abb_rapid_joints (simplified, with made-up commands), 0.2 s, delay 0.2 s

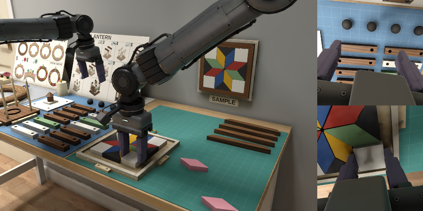R joints 11 55 -97 116 -9 -61 103, 58 -207 839, 0 0 -100, -2 -100 0, 46. L joints -22 7 -12 118 -4 -86 11, 326 186 940, 16 -1 -99, -11 -99 0, 94. Torso joints 789. Base. Camera -453 -603 1219, 80 49 -35, 52 -85 -1
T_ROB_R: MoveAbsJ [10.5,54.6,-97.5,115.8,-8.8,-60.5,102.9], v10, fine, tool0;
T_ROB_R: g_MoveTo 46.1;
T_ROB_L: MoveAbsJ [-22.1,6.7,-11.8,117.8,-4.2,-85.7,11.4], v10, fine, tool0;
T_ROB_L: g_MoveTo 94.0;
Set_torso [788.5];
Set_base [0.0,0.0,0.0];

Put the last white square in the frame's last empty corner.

T_ROB_R: MoveAbsJ [10.2,54.3,-96.1,115.4,-11.4,-60.1,104.3], v30, fine, tool0;
T_ROB_R: g_MoveTo 61.1;
